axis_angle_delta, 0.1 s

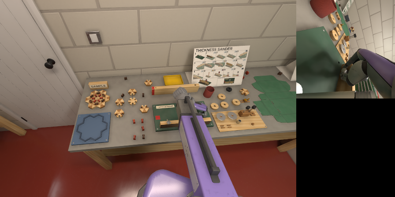R 558 18 46, -35 -37 -86, 41 -89 22, 0, tips 14 35 121, 16 62 122, 7 33 80, -8 30 72, -17 31 63. Base. Camera 26 197 829, 57 20 -80, 33 -94 0

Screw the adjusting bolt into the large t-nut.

position: 0.0 0.1 -0.1; rotation: -0.86 -0.51 0.06 13.2; thumb: 0.2 1.3 -0.4; index: 0.2 -1.2 -0.3; middle: 0.0 -0.1 -0.4; ring: 0.0 -0.1 -0.4; little: 0.1 -0.1 -0.3
base: 0.0 0.0 0.0
